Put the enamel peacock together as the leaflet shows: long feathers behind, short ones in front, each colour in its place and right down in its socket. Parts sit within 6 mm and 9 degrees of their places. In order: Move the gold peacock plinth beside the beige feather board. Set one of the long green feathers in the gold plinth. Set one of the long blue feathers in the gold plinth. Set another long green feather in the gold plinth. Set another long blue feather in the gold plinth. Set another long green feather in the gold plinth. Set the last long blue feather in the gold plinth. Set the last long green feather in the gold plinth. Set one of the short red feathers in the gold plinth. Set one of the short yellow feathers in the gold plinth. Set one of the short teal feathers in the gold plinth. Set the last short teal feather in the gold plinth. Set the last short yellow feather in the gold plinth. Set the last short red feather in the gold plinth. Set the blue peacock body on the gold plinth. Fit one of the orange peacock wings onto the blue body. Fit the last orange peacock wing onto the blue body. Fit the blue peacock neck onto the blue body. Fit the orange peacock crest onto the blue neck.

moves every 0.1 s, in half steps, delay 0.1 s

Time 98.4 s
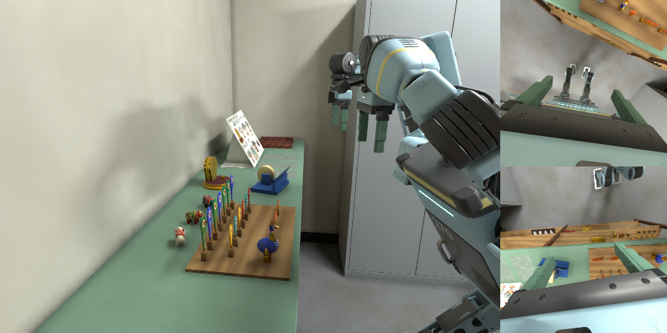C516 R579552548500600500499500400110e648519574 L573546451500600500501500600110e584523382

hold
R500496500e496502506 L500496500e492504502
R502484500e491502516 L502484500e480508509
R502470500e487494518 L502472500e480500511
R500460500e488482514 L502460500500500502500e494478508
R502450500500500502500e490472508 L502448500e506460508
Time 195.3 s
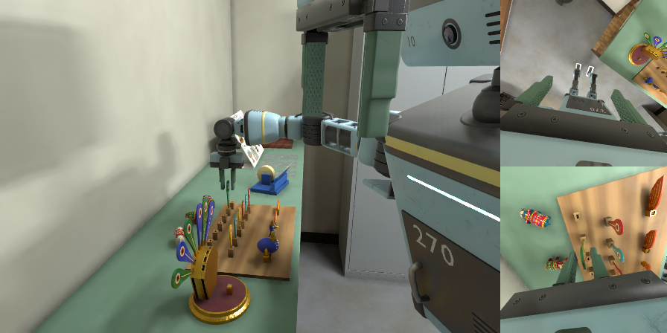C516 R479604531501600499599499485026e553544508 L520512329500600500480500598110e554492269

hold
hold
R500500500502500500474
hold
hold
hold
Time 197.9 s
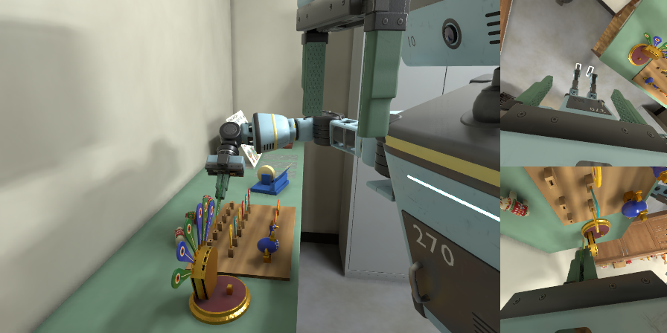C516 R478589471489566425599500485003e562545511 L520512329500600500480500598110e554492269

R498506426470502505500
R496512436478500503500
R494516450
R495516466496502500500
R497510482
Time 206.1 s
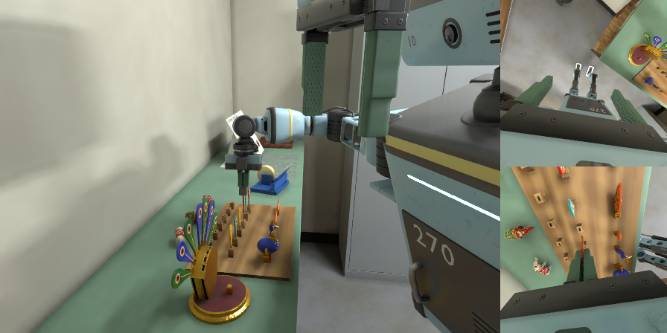C516 R494596501498599489599500486003e573543513 L521512329500600500480500598110e554492269

R523492405518500495500
R519500401518500495500
R513502400520500495500
R509500400520500495500
R503500398520500495500
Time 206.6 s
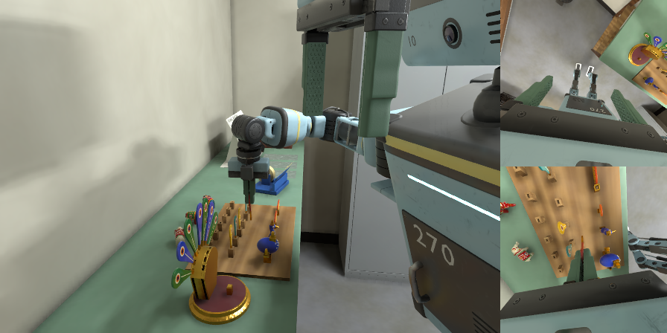C516 R500593474501600508599500485003e567543512 L521512329500600500480500598110e554492269

R497500398520500495500
R493498398520500495500e386508452
R489496400522500497500e384502440
R485494400522500497500e384496426
R483496399520500495500e387480412
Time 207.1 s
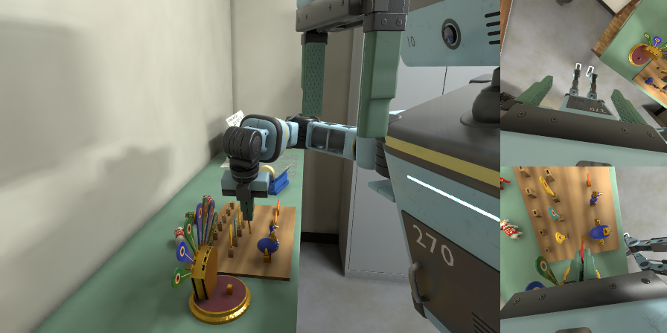C516 R498593446504596528599500485003e538545501 L520512329500600500480500598110e554492269

R477494399520500495500e397462401
R473492401520500497500e408446389
R471492403520500497500e422438378
R465490403520500495500e436434370
R459488405520500495500e452436363
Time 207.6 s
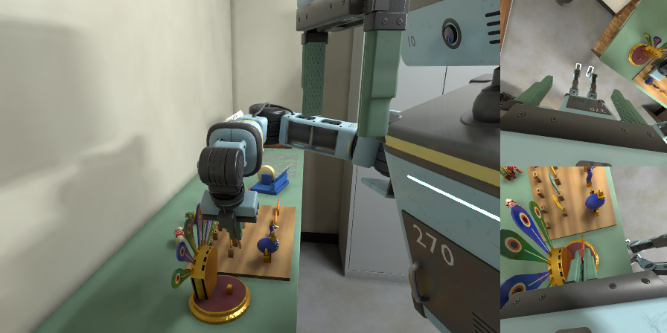C516 R491591419508588547599499485003e511534471 L520512329500600500480500598110e554492269

R457488407518500497500e467440357
R451488412518500499500e483446356
R447490416518500497500e491472356
R448492430516500497500
R452500450514498500500
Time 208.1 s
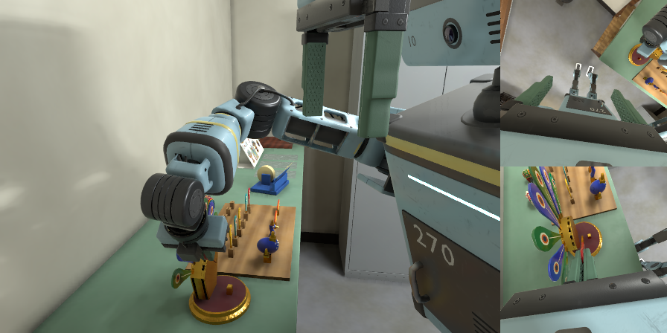C516 R478588395511578562599499484003e503520432 L520512329500600500480500598110e554492269

R468514487508498500500
R483520517
R493514518500500500500
hold
R500502500
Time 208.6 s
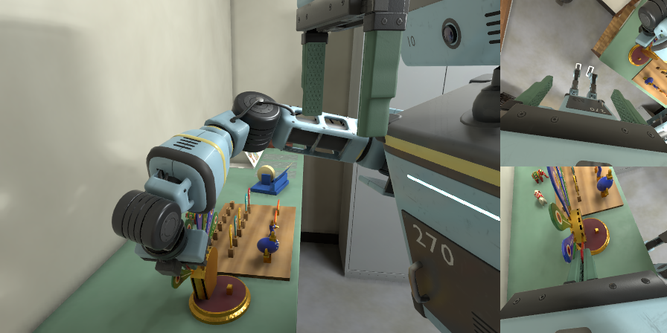C516 R472590393511574566599500484003e502525421 L520512329500600500480500598110e554492269

hold
hold
hold
R500500502
R502502504
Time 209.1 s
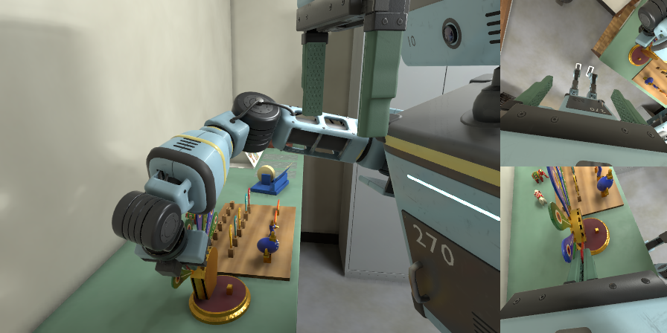C516 R472591393511574566599500484003e502525421 L520512329500600500480500598110e554492269

R502506506
R502506508
R502506508
R500506508498500500500
R500508508
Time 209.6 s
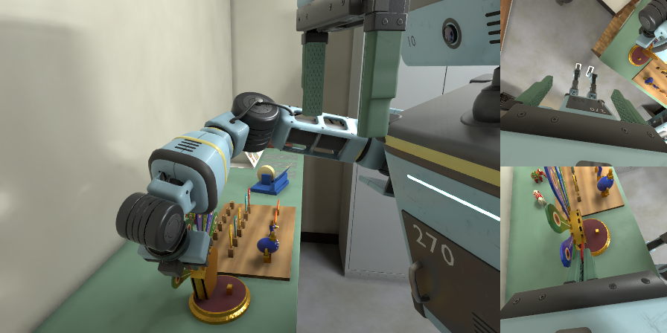C516 R472592395511574566599500484003e502526423 L520512329500600500480500598110e554492269

R502506508
R502506508
R500506508
R500508508
R502508506
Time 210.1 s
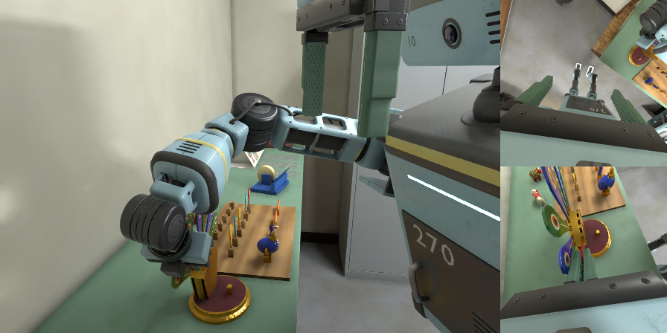C516 R473594397511575565599500484003e501526426 L520512329500600500480500598110e554492269

R502508506
R500508508500500500500
R500508508e500498504
R500508508e500496504
R502506506
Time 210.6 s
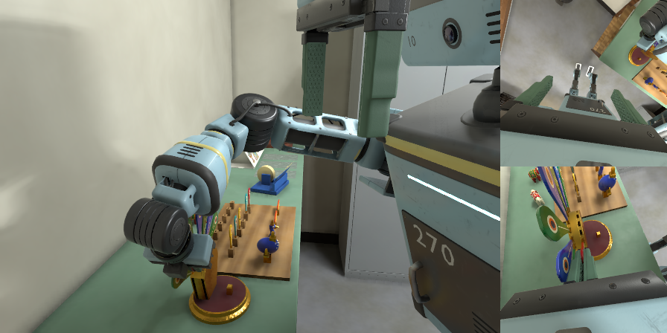C516 R473596399511574566599500484003e501527427 L520512329500600500480500598110e554492269

R500500500
hold
hold
hold
hold
hold
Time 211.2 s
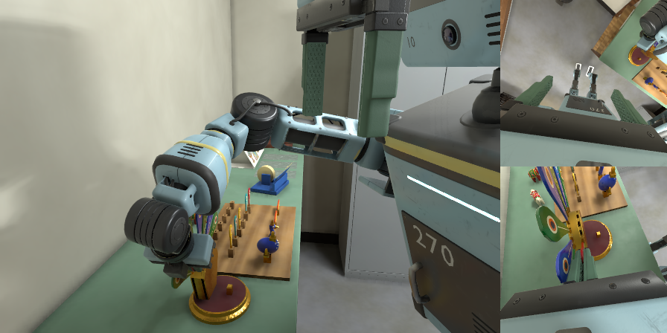C516 R473596399511575566599500484003e501526427 L520512329500600500480500598110e554492269

R500500500500500500510
R500500500500500500507
hold
hold
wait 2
R498484486
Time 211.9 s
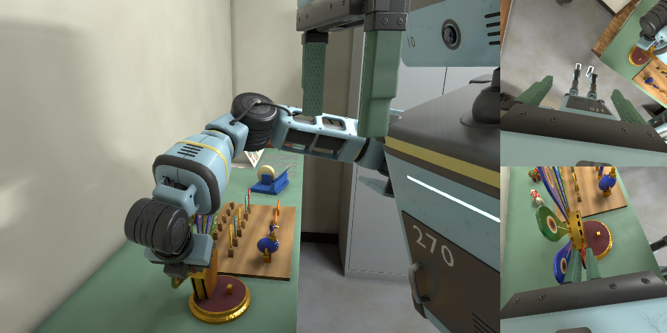C516 R473596399511574566599500484010e501526427 L520512329500600500480500598110e554492269

R497466470
R511450454
R526446453496500500516e515456471
R538462501488500502500e517440527
R548484556480500505500e515448602
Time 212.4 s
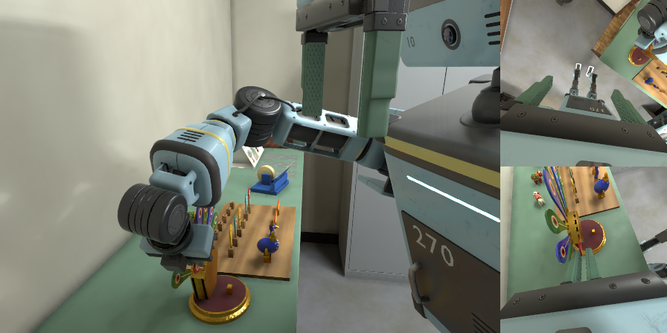C516 R475586391511575565599499484014e503521421 L520512329500600500480500598110e554492269

R551498586474500503500e519466639
R549498590472500503500e529478645 Le500498502
R545500589472500505500e541492647
R541508591474500503500e549510642
R531510593472500503500e563518640
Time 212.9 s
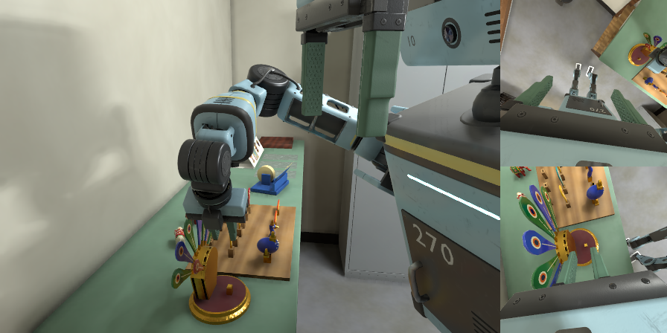C516 R488584411507588546599500485026e510512455 L520512329500600500480500598110e554492269

R525518595472500503500
R515524594474500503500
R505528592474500505500
R495534590476500505500e583580597
R487538590476500505500e583576577
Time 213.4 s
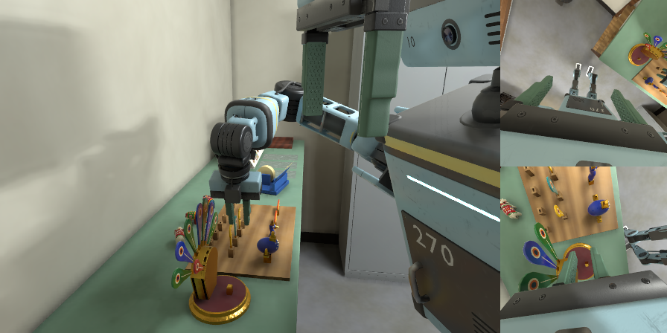C516 R494589437504598521599500485026e531523491 L520512329500600500480500598110e554492269

R479544589478500503500
R474542577480498503500
R476536559486500502500
R481524539492500504500
R491512518496500502500
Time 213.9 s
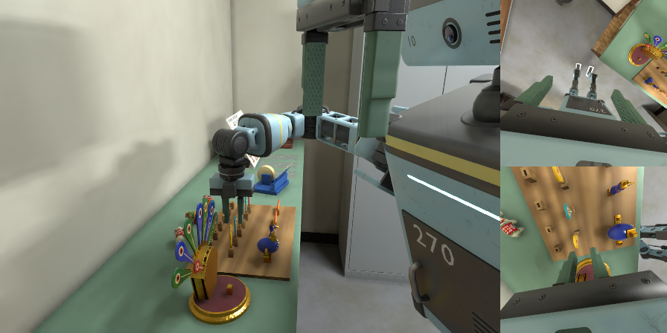C516 R488600459501600502599499486026e548539506 L520512329500600500480500598110e554492269

hold
hold
hold
hold
R496520502
R492538504
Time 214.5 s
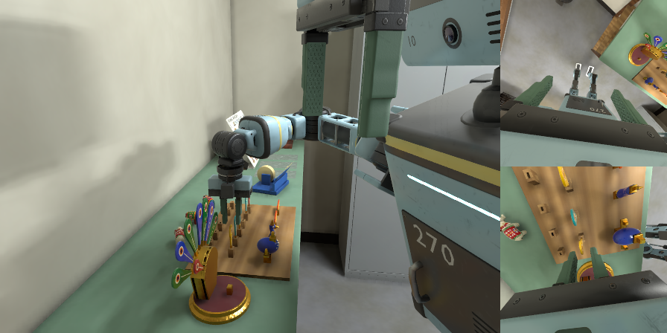C516 R487601461500600500599500486026e550540506 L520512329500600500480500598110e554492269

R496546504
R500540500
R500524500
hold
R500500500
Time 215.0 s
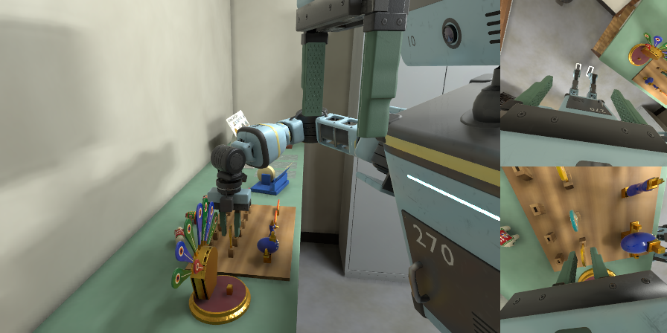C516 R486611461500600500599500486026e548541506 L520512329500600500480500598110e554492269

R500500500500502500474
hold
hold
hold
hold
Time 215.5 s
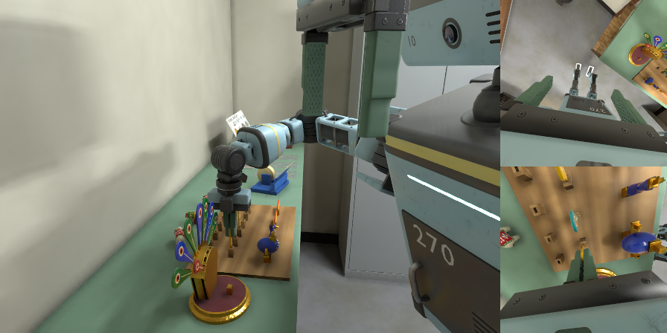C516 R486611461500600500599500485003e548541506 L520512329500600500480500598110e554492269

hold
R500478500
R500452498
R500426490502500500500
R499412478504498500500
R499418454510498498500
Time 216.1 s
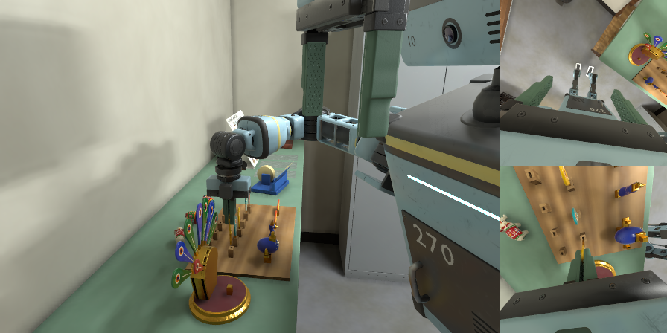C516 R486599460500600501599500485003e549540506 L520512329500600500480500598110e554492269

R496432430518500495500
R493448414522502495500
R491458406522502495500e414440427
R487466402522500495500e417438413
R485472402522500497500e419448403
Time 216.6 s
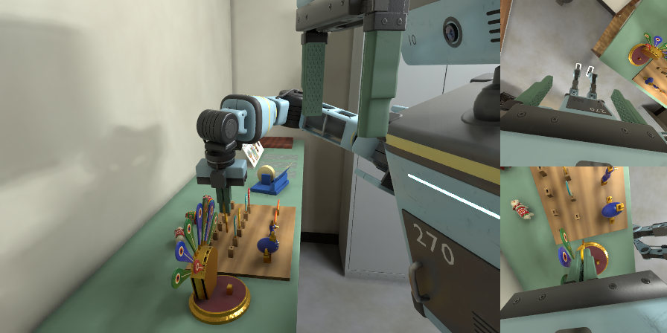C516 R484583439503598519599500485003e532527493 L520512329500600500480500598110e554492269

R483478403522500495500e424458392
R479478403522500497500e432462382
R479488403522500497500e438474372
R477492405522500495500e450482372
R473500419520500497500e460494383
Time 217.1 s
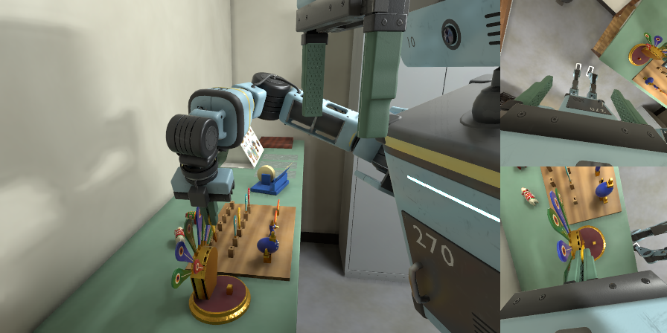C516 R479578411507592540599500484003e511516462 L520512329500600500480500598110e554492269

R476514439518500497500
R481524473
R486526504502500502500
R492520514
R498506506500500500500
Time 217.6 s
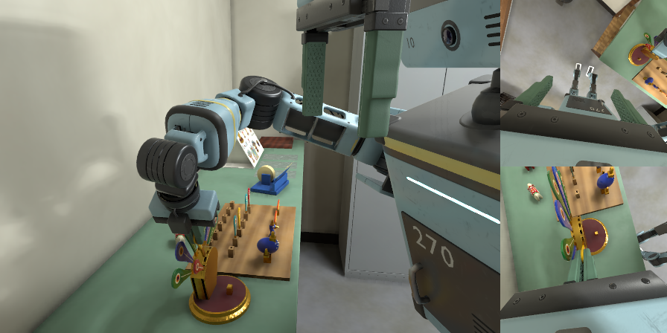C516 R474582402508587549599500484003e505518443 L520512329500600500480500598110e554492269

hold
hold
hold
hold
hold
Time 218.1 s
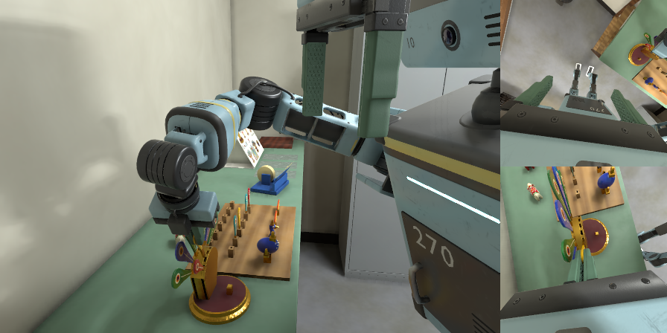C516 R474583402508587549599500484003e505518443 L520512329500600500480500598110e554492269

R500504502
R500506502
R500506502
R500506504
R500508504
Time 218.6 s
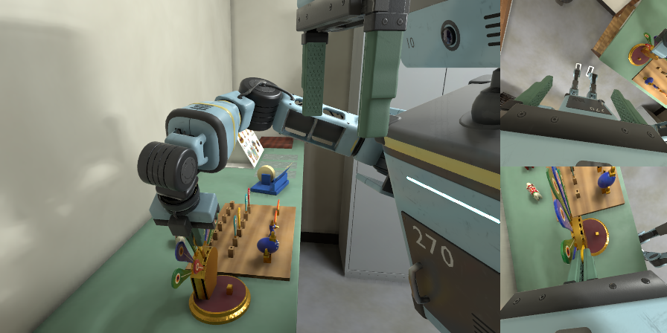C516 R474584403508587549599500484003e504519443 L520512329500600500480500598110e554492269

R500510504
R502510506
R502510506
R500508504
R500508504
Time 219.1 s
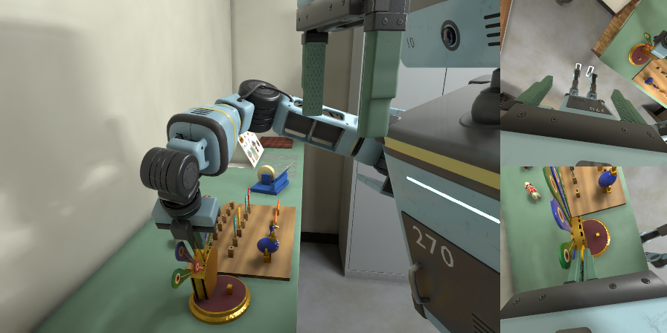C516 R474586404508587549599500484003e504520445 L520512329500600500480500598110e554492269

R500508506
R500510506
R500510506
R500508504
R502508504
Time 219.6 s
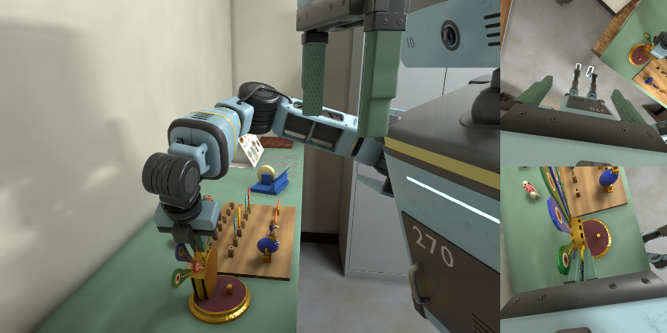C516 R474589406508587549599500484003e504521446 L520512329500600500480500598110e554492269

R502510506
R500510506
R500500500
hold
hold
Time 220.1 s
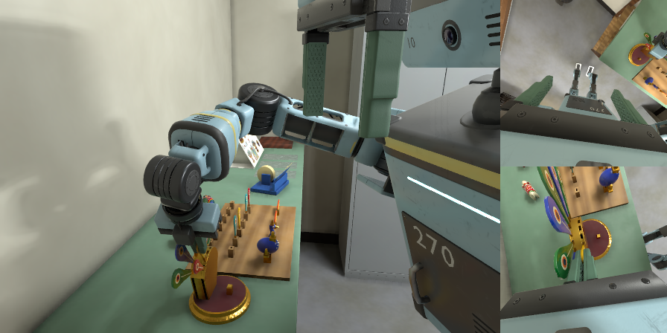C516 R474590406508587549599500484003e504522446 L520512329500600500480500598110e554492269

hold
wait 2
R500500500500500500510
R500500500500500500507
hold
hold
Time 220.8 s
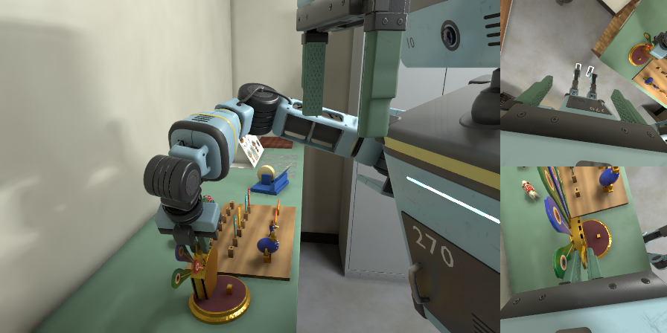C516 R474590406508587549599500484011e504522446 L520512329500600500480500598110e554492269

hold
hold
R498482490
R499460478
R511442466e507468480
R525436469498500500516e515448483
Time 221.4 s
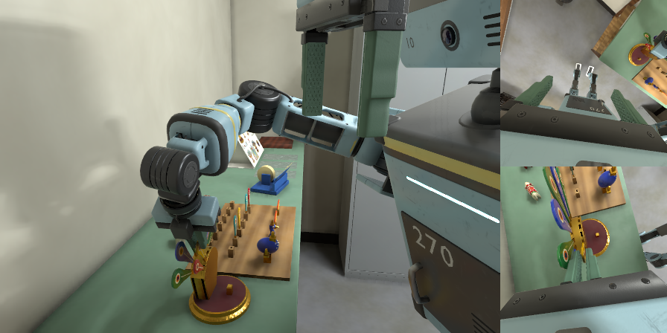C516 R475584403508587549599500484010e504520445 L520512329500600500480500598110e554492269

R533466515492500502500e525456535 Le502498500
R532500569484500503500e531484597
R529522597480500501500e536510623
R523522601480500503500
R523526597482500503500
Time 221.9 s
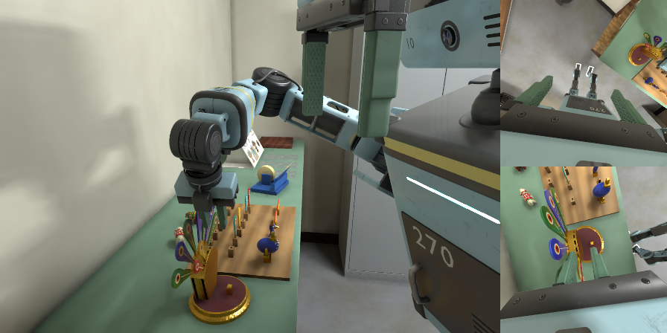C516 R482580416506592538599500484026e511513460 L520512329500600500480500598110e554492269

R521522593482500503500
R519526595482498503500e569538604
R517528597482498503500
R513530596482500503500
R511534598484500503500
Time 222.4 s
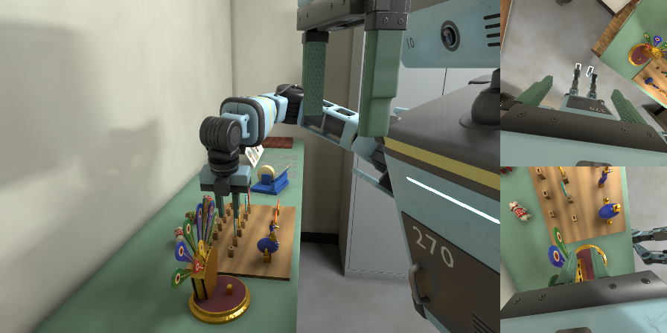C516 R488587442503598521599500485026e529524490 L520512329500600500480500598110e554492269

R507534594484500503500
R503536594482500503500
R501536592484500503500
R499536586486500502500
R498528566488500502500
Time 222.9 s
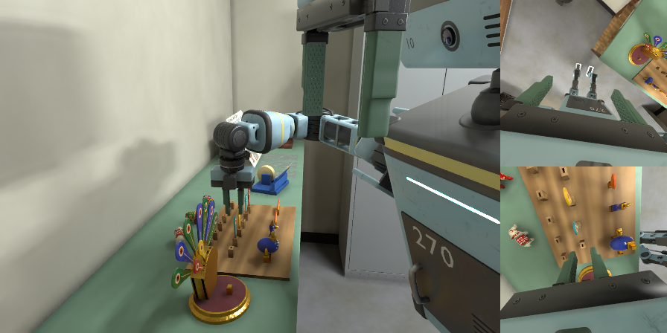C516 R489597468501600505599499485026e552540507 L520512329500600500480500598110e554492269

R497520546492500502500
R499510522
hold
hold
hold
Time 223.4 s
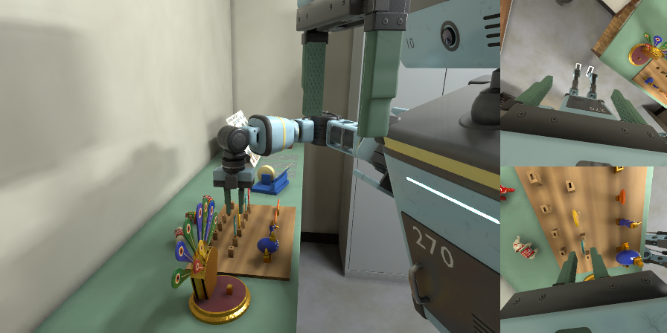C516 R488601476500600500599500486026e559545510 L520512329500600500480500598110e554492269

hold
R498512500
R498526500
R500536498
R502540498
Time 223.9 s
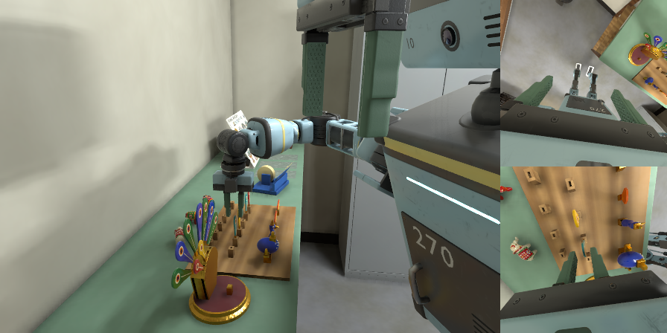C516 R488604476500600500599500486026e558545510 L520512329500600500480500598110e554492269

R500534500
R500526500
R500514500
hold
hold
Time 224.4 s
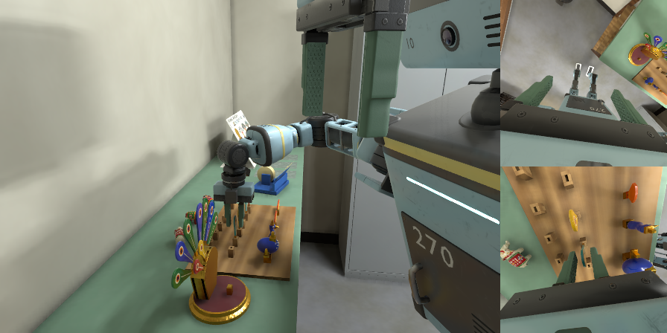C516 R488611476500600500599500486026e558546509 L520512329500600500480500598110e554492269

R500500500500500500474
hold
hold
hold
hold
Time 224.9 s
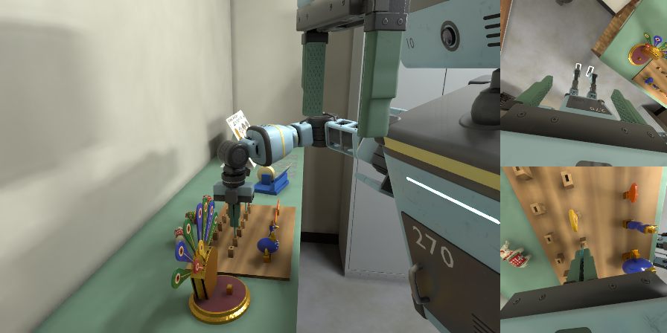C516 R488611476500600500599500486003e558546509 L520512329500600500480500598110e554492269

hold
R500478500
R500452498
R500428490
R499416476502500500500
R496426444504500500500
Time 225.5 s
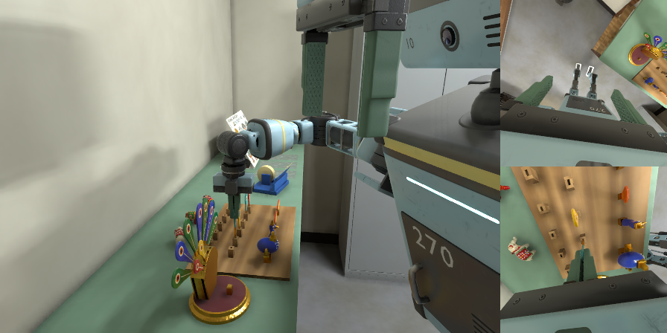C516 R488602475500600500599500486003e558545510 L520512329500600500480500598110e554492269

R493450416506500498500
R491468404508500498500e431450470
R491476398508502498500e427448460
R487474398506502500500e426450450
R487474398506500498500e424452442
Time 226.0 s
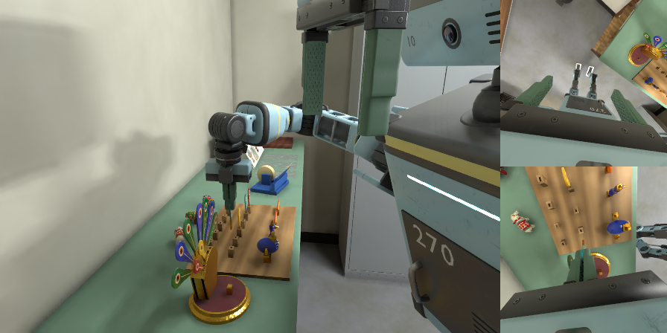C516 R486588454500600506599501485003e544534503 L520512329500600500480500598110e555491269

R483466401506500500500e426448432
R481464401506500500500e430450426
R479462405506500498500e435456422
R477464409506500498500e441458416
R475472421506500500500
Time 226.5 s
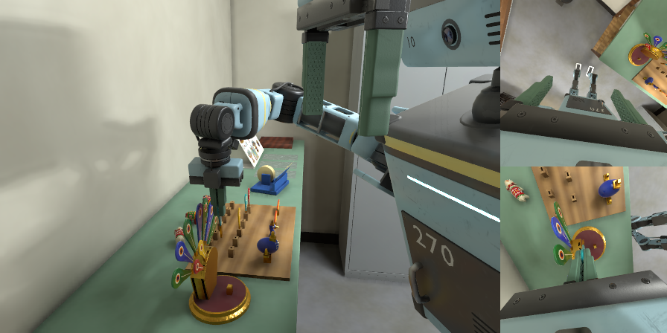C516 R482579426502599513599500485003e524521484 L520512329500600500480500598110e554492269

R474484437504500500500
R479508467502500500500
R484524495
R492522504
hold
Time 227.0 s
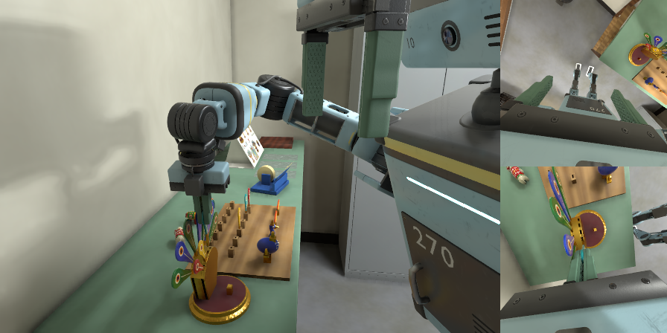C516 R476578413502599517599500485003e515518470 L520512329500600500480500598110e554492269

hold
hold
hold
hold
hold
R500502500
